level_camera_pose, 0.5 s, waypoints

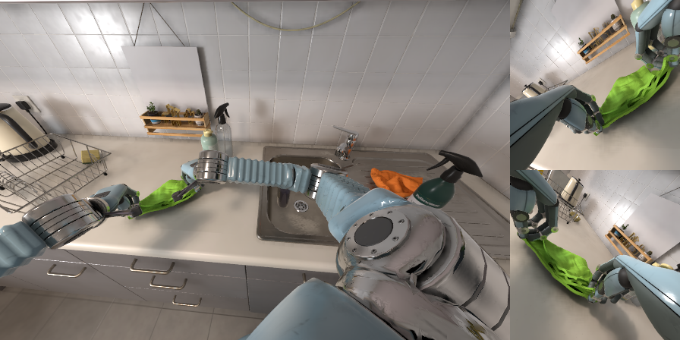R -208 433 413, 0 100 0, -62 0 78, 0, tips 15 80 126, 25 93 127, 7 95 128, -11 90 123, -28 93 107. L -377 436 316, 0 100 0, 43 0 -90, 0, tips 16 -78 126, 25 -89 127, 7 -90 127, -11 -90 122, -28 -93 106. Camera 481, 0 65 76, 100 0 0
R448608353500600500438500578000t500500500i500500500m500500500r500500500l500500500 L406609329500600500543500410000t500500500i500500500m500500500r500500500l500500500

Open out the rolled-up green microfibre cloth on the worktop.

R432567363500600500428500570000t502516494i498491497m499493498r500501500l500501500 L391567336500600500538500408000t501488495i497508497m499505498
